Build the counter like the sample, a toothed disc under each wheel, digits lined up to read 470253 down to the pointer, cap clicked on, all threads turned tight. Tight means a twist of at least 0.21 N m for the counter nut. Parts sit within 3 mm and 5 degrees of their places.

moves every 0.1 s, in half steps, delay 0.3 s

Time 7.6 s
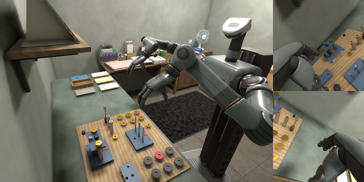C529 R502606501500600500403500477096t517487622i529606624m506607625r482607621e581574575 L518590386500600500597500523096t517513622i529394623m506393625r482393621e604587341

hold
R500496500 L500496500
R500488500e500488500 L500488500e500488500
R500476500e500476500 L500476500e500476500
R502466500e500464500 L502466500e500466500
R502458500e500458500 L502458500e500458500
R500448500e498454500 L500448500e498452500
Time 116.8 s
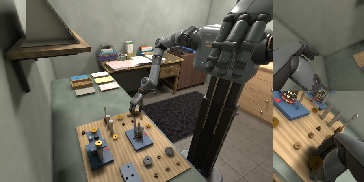C529 R501666468500600500421500438037t516518624i526572625m506572625r487540566e549561546 L547525323500600500576500565096t517513622i529394623m506393625r482393621e656477350

Rt501510498i500497499m500496499
Rt500510499i500494499m500494499r500500497
Rr500500497
R500496500t500510498m500493498
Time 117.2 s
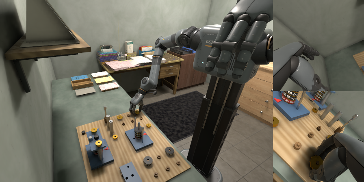C529 R501666468500600500421500438036t517520624i526572625m506572624r487540564e549561546 L547525323500600500576500565096t517513622i529394623m506393625r482393621e656477350

R500490500t501511498r500500497
R500480500t501512498
R500468500r500501497
R500450498
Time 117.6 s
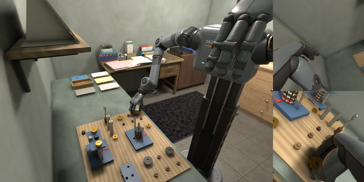C529 R501665468500600500421500438036t516519624i526571625m506572625r487540561e549561546 L547525323500600500576500565096t517513622i529394623m506393625r482393621e656477350

R501430490t501513498i500494499r500501498e474428502
R504424470r500501498e464428493
R504432442t501514497m500493498e457454481
R504442420i500493498r500501499e454488470
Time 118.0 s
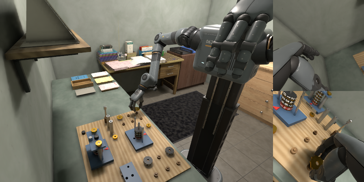C529 R501656468500600500421500439035t516519624i526571625m506572625r487541558e548554548 L547525323500600500576500565096t517513622i529394623m506393625r482393621e656477350

R503450408
R503456402
R506458400
R508458400
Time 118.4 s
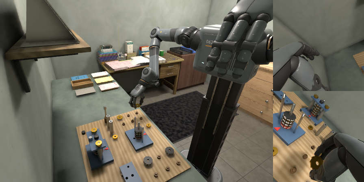C529 R502642455500600500421500439035t516520623i526571625m506572625r486542556e539544544 L547525323500600500576500565096t517513622i529394623m506393625r482393621e656477350

R506458400
R504458400
R504458400
R505472408
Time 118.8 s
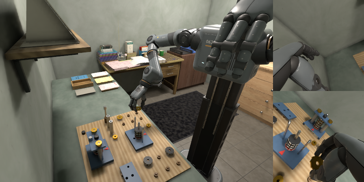C529 R503633433500600500421500439035t516520623i526571624m506572625r486543556e531557536 L547525323500600500576500565096t517513622i529394623m506393625r482393621e656477350

R504498422
R502520448e490534451
R502530478
R500526498
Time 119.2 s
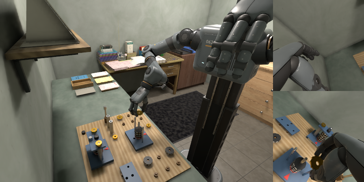C529 R504627412500600501421501438035t516520623i526571624m506572625r486543556e524571520 L547525323500600500576500565096t517513622i529394623m506393625r482393621e656477350

R500512506 L500498504
R500502504
L500500500
R500500498
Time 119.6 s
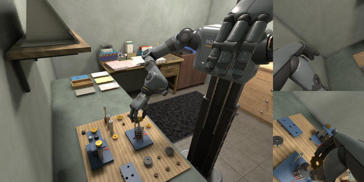C529 R504632407500600501421500438035t516520623i526571624m506572625r486543556e523577513 L547525323500600500576500565096t517513622i529394623m506393625r482393621e656477350

R500506498
R500516498
R500522500
R500518500
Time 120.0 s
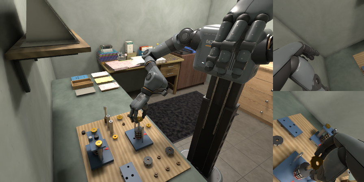C529 R504632407500600500421500438035t516520623i526571624m506572625r486543556e524577514 L547525323500600500576500565096t517513622i529394623m506393625r482393621e656477350

R500514500
R500512500
R500526500
R500548500
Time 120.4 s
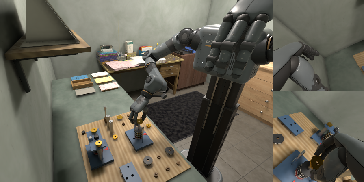C529 R504636407500600500421500438035t516520623i526571624m506572625r486543556e525578513 L547525323500600500576500565096t517513622i529394623m506393625r482393621e656477350

R500552500
R500534500
R500514500
R500502500
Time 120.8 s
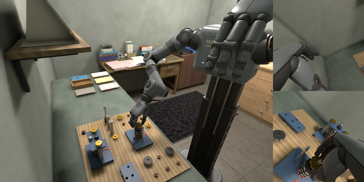C529 R504644407500600501421500438035t516520623i526571624m506572625r486543556e526581512 L547525323500600500576500565096t517513622i529394623m506393625r482393621e656477350

R500500500
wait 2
Rt501507499i500497500m500496499
Rt501500500i500499500m500499500
Rt500499500i500501500m500501500
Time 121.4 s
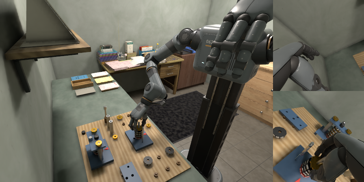C529 R504647407500600500421500438035t516520623i526571624m506572625r486543556e528583512 L547525323500600500576500565096t517513622i529394623m506393625r482393621e656477350

Rt500499500i500502500m500502500
Rt500499500i500502500m500503500
Rt500498500i500503500m500503500
Rt500492500i501509500m500509500r500499504
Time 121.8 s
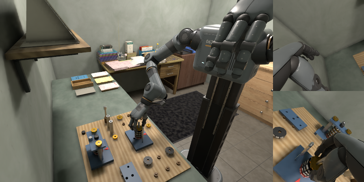C529 R504647407500600500421500438038t517517624i526572625m506573625r486543556e528583512 L547525323500600500576500565096t517513622i529394623m506393625r482393621e656477350

Rt500492500i501510500m500509500r500499505
Rr500500506
Rr500499506
Rr500499505
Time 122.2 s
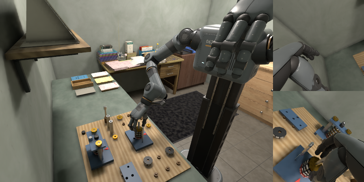C529 R504647407500600500421500438048t516513624i526578625m506579625r487542558e528583512 L547525323500600500576500565096t517513622i529394623m506393625r482393621e656477350

Ri500501500
Rr500499502
R500498500
hold
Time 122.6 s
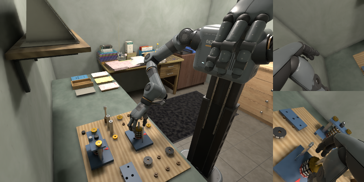C529 R504647407500600500421500438058t516509624i527583625m506584625r487541565e528583512 L547525323500600500576500565096t517513622i529394623m506393625r482393621e656477350

R500498500
R500488500
R500472500
R502450500e483478507
R502430500e479470508
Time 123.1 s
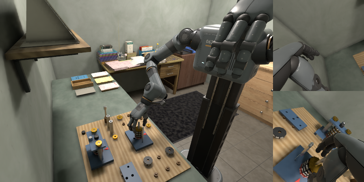C529 R504647407500600500421500438058t516509624i527584625m506584625r487540566e527583512 L547525323500600500576500565096t517513622i529394623m506393625r482393621e656477350

R503444482500512500500e485496481
R512484449500532500500
R520524421500548498500
R523544407500556500500
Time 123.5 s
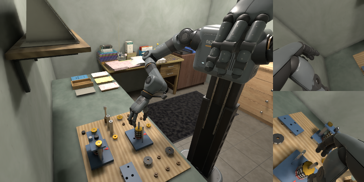C529 R504635407500600500421500439058t516509624i527584625m506584625r487540566e525579513 L547525323500600500576500565096t517513622i529394623m506393625r482393621e656477350

R527554404500558500500
R527556406500558500500e545542355
R527556412500556500500e549522359
R524558418500552500500
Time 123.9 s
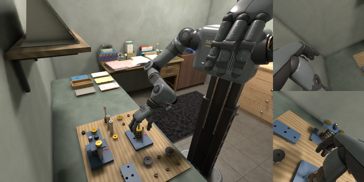C529 R508640390500600500404500472058t516509624i527584625m506584625r487540566e527591492 L546525323500600500576500565096t517513622i529394623m506393625r482393621e656477350

R519556439500538500500
R510546471500518502500
R502530494
R498512502
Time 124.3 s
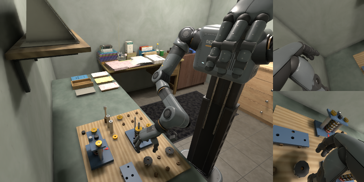C529 R513653371501600500401501512058t516509624i527584625m506584625r487540566e538597462 L547525323500600500576500565096t517513622i529394623m506393625r482393621e656477350

R498502504
hold
hold
R502500498
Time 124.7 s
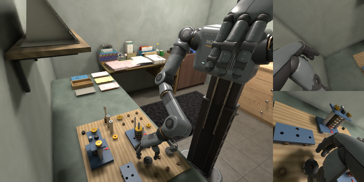C529 R513658369500600500401500516058t516509624i527584625m506584625r487540566e543597455 L547525323500600500576500565096t517513622i529394623m506393625r482393621e656477350

hold
R502500498
hold
hold
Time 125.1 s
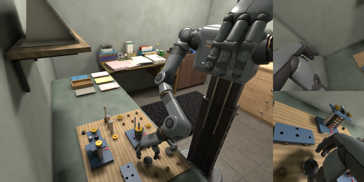C529 R514658369500600500401500516058t516509624i527584625m506584625r487540566e543597455 L547525323500600500576500565096t517513622i529394623m506393625r482393621e656477350

hold
R504516498500498500500t500503500i500497500m500497500
R508530497500496500500t500505500i500495500m500495500
R508530497t500505500m500495500
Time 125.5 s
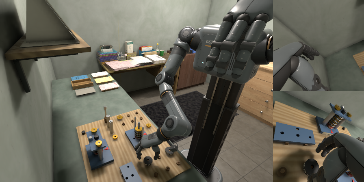C529 R514658369500600500401500516058t516509624i527584625m506584625r487540566e543597455 L547525323500600500576500565096t517513622i529394623m506393625r482393621e656477350

R504522498t500505500i500495500m500494500
R502514500t500504500i500495500m500494500
Rt500504500i500495500m500494500
Rt500504500i500495500m500498500
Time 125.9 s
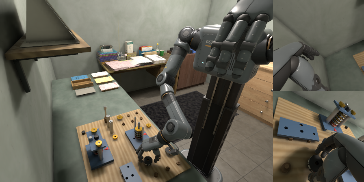C529 R515663368500600500401500514049t516513624i527580625m506579625r487540566e544598454 L547525323500600500576500565096t517513622i529394623m506393625r482393621e656477350

Rt500504500i500495500m500500499
Rt500504500i500500499
Ri500498500m500496499
Rt501508499i500496499m500493499r500500498
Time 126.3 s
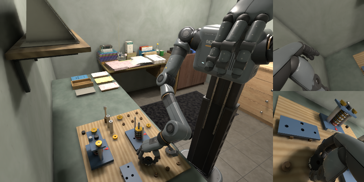C529 R515665369500600500401500514041t517517624i526575625m506575625r487540566e545598454 L546525323500600500576500565096t517513622i529394623m506393625r482393621e656477350

Rt501512498i499492499m500491498r500500497
hold
Rt501512498i499492499m500491498r500500497
Rr500500497 L502500500
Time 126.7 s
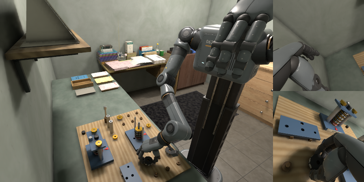C529 R515665369500600500401500514039t517519624i526574625m506575625r487540566e545598454 L547525323500600500576500565096t517513622i529394623m506393625r482393621e656477350

hold
R500496500r500500497
R500490500
R500478500
R502466500t501513498m500492498r500501498
